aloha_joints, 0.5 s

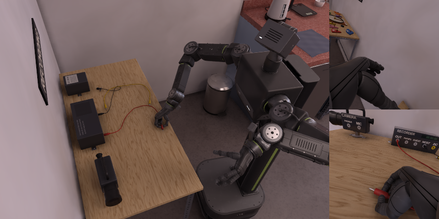R joints 61 53 -98 106 -162 31 -76, 502 -125 1, 2 50 -87, 100 -3 0, 3, tips 15 27 91, 16 48 93, 6 36 63, -8 34 55, -18 33 50. L joints 55 114 -35 140 -125 61 -25, 436 401 424, 88 -29 -38, -25 -96 16, 81, tips 13 10 103, 18 -89 104, 3 -89 105, -11 -90 102, -24 -88 86. Torso joints 775. Base. Camera 718 798 1168, -16 -66 -73, -98 21 3
[0.956, 1.986, -0.606, 2.446, -2.174, 1.058, -0.438, 1.00, 0.013, 0.010, 0.103, 0.018, -0.089, 0.104, 0.003, -0.089, 0.105, -0.011, -0.090, 0.102, -0.024, -0.088, 0.086, 1.058, 0.917, -1.714, 1.849, -2.819, 0.538, -1.325, 0.03, 0.015, 0.027, 0.091, 0.016, 0.048, 0.093, 0.006, 0.036, 0.063, -0.008, 0.034, 0.055, -0.018, 0.033, 0.050, 0.775, 0.000, 0.000, 0.000]

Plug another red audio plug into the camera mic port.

[0.956, 1.985, -0.606, 2.446, -2.174, 1.058, -0.438, 1.00, 0.013, 0.010, 0.103, 0.018, -0.089, 0.104, 0.003, -0.089, 0.105, -0.011, -0.090, 0.102, -0.024, -0.088, 0.086, 1.058, 0.917, -1.714, 1.849, -2.819, 0.538, -1.325, 0.00, 0.016, 0.035, 0.086, 0.018, 0.038, 0.087, 0.006, 0.036, 0.058, -0.008, 0.034, 0.052, -0.017, 0.033, 0.047, 0.775, 0.000, 0.000, 0.000]
